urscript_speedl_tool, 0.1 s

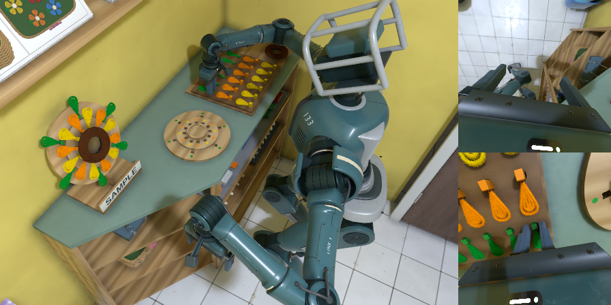R -46 1008 1132, -1 100 0, -44 -1 -90, 20. L -27 905 399, 0 100 1, -80 0 60, 110. Base. Camera 1840, 2 78 63, 100 -3 0

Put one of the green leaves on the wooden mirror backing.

speedl(in_tool([0.000, 0.000, 0.000, 0.00, 0.00, 0.00]), a=5) # right
rq_move(255) # right
speedl(in_tool([0.000, 0.000, 0.000, 0.00, 0.00, 0.00]), a=5) # left
rq_move(0) # left
set_base([0.000, 0.000, 0.00])
